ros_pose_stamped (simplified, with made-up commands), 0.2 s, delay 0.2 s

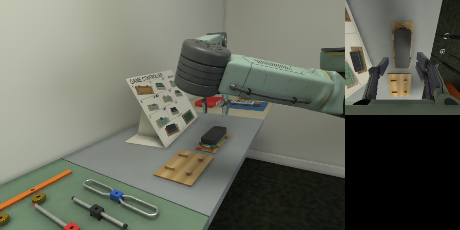R 591 -114 131, 0 0 -100, -100 0 0, 68. Base. Camera 326 607 342, 52 -81 -28, -85 -53 -4
pose: {position: {x: 0.5909, y: -0.1145, z: 0.1309}, orientation: {x: -0.708, y: 0.706, z: -0.001, w: 0.001}}
gripper: {position: 0.0680}
base: {forward: 0.0000, left: 0.0000, turn_left: 0.000}

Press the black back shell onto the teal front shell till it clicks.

finished: true
